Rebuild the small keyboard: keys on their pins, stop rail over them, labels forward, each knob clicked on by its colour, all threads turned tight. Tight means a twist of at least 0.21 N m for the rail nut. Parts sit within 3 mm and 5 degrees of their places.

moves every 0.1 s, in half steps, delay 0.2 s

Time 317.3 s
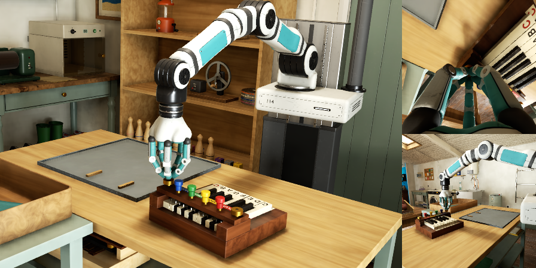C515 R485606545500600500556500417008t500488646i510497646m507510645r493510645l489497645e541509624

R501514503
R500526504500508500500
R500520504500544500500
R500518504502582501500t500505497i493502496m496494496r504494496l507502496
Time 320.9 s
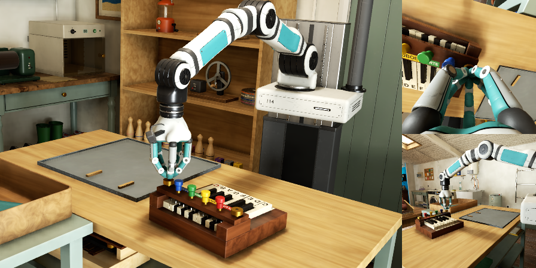C515 R485606545500600500472500596005t500489645i508497645m506508645r494508645l491497644e541509624

R501498503500500500500
hold
R501498503498498499500m500499500
R501498503498468499500
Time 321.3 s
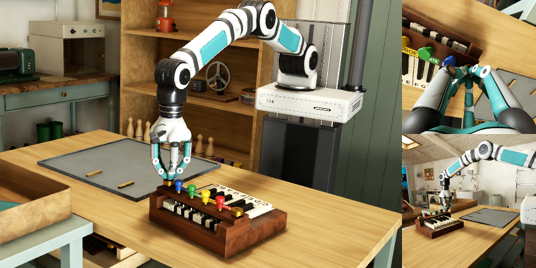C515 R485606545500600501470499595010t500487647i511496647m508511647r492511647l489496646e541509623

R499498502500428500500
R499498502500404500500
R501498503500396500500
R501498503500396500500
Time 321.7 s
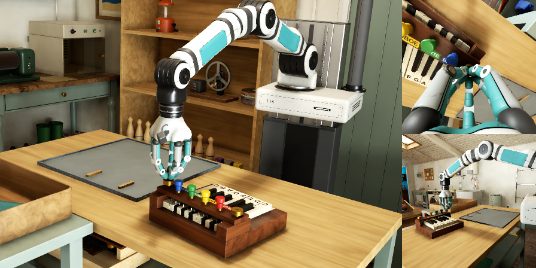C515 R485606545500600500431500572010t500487647i511496647m508511647r492511647l489496646e541509624

R501498503500396500500
R501500503500396500500
R499498502498396499500
R499498502498396499500
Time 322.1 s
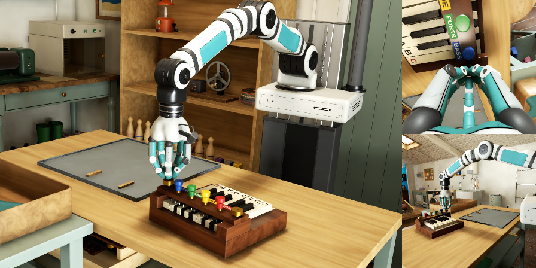C515 R485606545500600500401500511010t500487647i511496647m508511647r492511647l489496646e541509624

R501498503500396500500
R501498503500396500500
R501498503500396500500
R501498503500396500500
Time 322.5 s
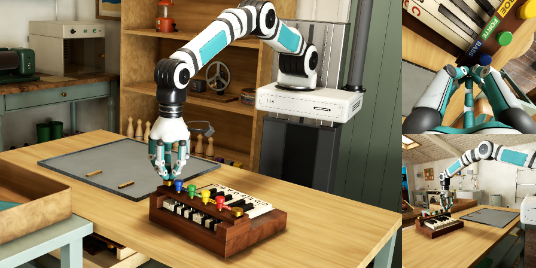C515 R485606545500600500422500437010t500487647i511496647m508510647r492511647l488496646e541509624

R501498503499394502500
R499498502499394502500
R499498502500396500500
R501498503500396500500
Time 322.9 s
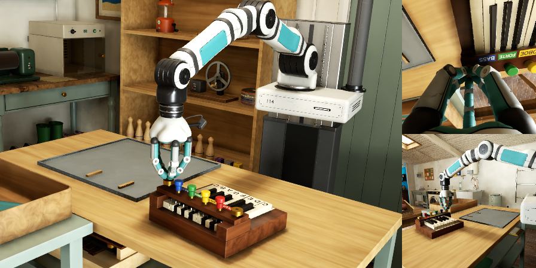C515 R485606545500600500501500400010t500487647i511496647m508510647r492511647l488496646e541509624

R501498503500396500500
R501498503500396500500
R501498503500396500500
R499498502500396500500
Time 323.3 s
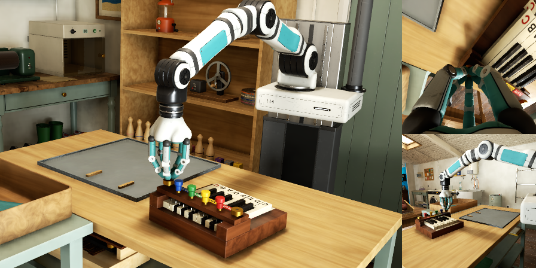C515 R485606545500600500572500430010t500487647i511496647m508510647r492511647l488496646e541509624

R499498502500396500500
R501498503500396500500
R501498503499396502500
R501498503499396502500
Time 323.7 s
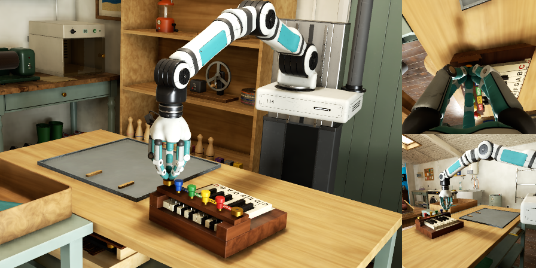C515 R485606545500600500600500492010t500487647i511496647m508510647r492511647l488496646e541509624

R501498503500398500500
R501498503500428500500
R499498502500468500500
hold
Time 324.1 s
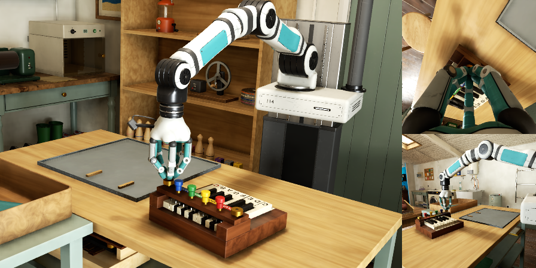C515 R485606545500600500578500562010t500487647i511496647m508510647r492511647l488496646e541509624

hold
R503514504
R503526504498508499500
R501520503498546499500
